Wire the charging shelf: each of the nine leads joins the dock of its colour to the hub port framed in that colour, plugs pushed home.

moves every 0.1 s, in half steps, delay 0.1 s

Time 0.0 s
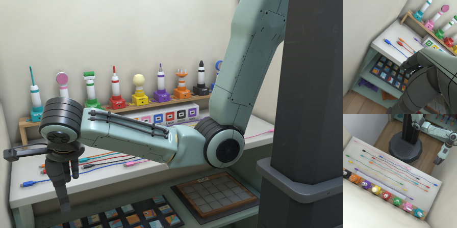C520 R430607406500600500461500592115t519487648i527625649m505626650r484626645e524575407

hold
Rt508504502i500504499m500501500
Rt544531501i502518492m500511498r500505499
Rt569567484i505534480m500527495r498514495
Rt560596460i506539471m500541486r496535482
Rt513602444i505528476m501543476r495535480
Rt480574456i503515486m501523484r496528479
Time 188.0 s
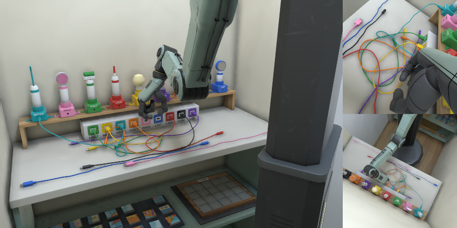C520 R480613546525597502407524473010t523536629i524577631m508552589r487548580e513559475

R419504434501532482500
R422504434502532483500
R423506433505534486500
R423504433508534491500
R424504430510534493500
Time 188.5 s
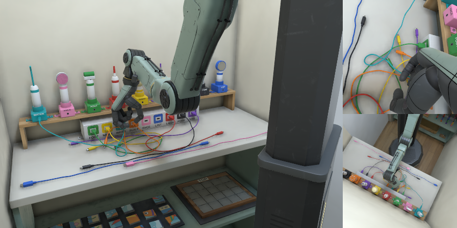C520 R457614525542590492410543506010t523536629i524577631m508552589r487548580e503564461

R424504430512536496500
R426504430514536499500
R428506429514534502500
R428506429512534506500
R428506429512536509500
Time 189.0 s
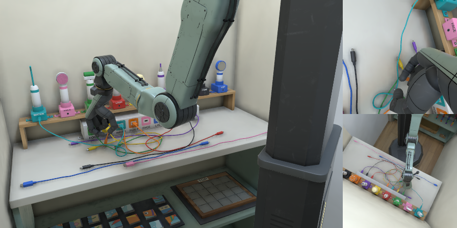C520 R436615505541590489419542541010t523536629i524577631m508552589r487548580e500568447

R430504428513534513500
R434506427512532516500
R434506427512532519500
R434508424511532521500
R436510423509532525500
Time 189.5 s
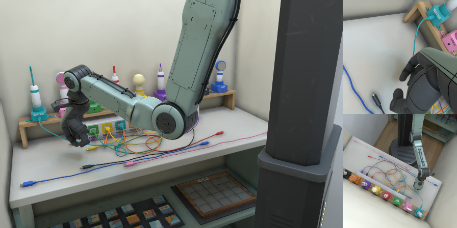C520 R416617485525596490432525569010t523536629i524577631m508552589r487548580e500570435

R439512423506530528500
R440512425505528529500
R446514426502524529500
R454514434499520528500
R461512446499516526500
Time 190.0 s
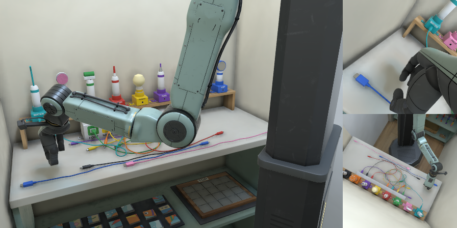C520 R398620464497600492449505586010t523536629i524578631m508552589r487548580e502572427

R471510459497512520500
R481508469497508512500
R491504485498504507500
R498502497
hold
